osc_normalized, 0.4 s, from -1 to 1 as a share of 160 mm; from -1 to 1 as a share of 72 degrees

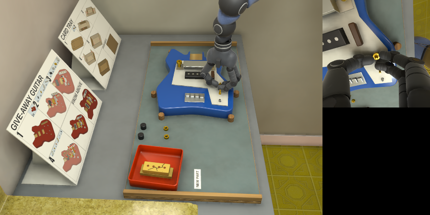R 686 -288 61, -1 0 -100, -100 6 1, 5, tips 0 -16 159, 15 15 161, -15 7 158. Base. Camera 490 762 911, 29 -68 -67, -93 -35 -5

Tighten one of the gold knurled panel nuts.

[-0.002, -0.001, 0.000, -0.005, -0.001, 0.039, 0.83, 0.000, -0.050, 0.007, 0.000, 0.058, 0.014, 0.000, 0.035, 0.001, 0.000, 0.000, 0.000]
